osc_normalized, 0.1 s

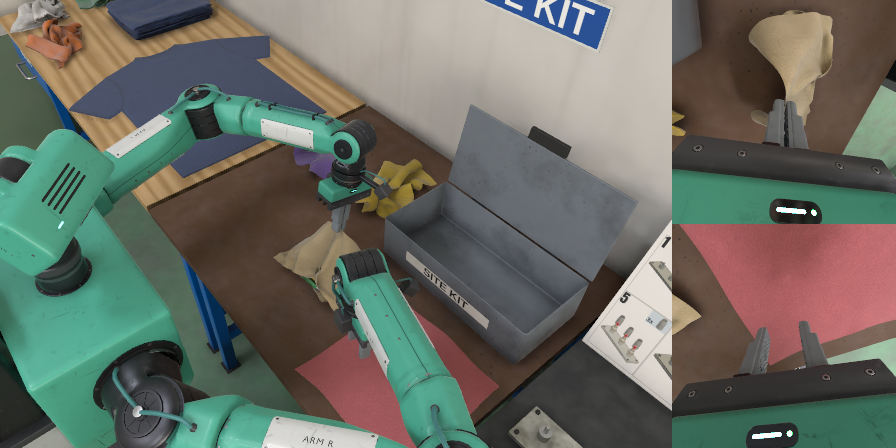R 435 -240 88, -1 0 -100, -24 -97 0, 35. L 570 -11 139, -20 0 -98, -98 1 20, 2. Base. Camera 49 -682 1012, 43 56 -71, 78 -62 -2

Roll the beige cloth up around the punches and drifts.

[-0.005, 0.047, -0.008, -0.002, 0.002, 0.097, 0.37, 0.000, 0.000, 0.000, 0.000, 0.000, 0.000, 0.99, 0.000, 0.000, 0.000]
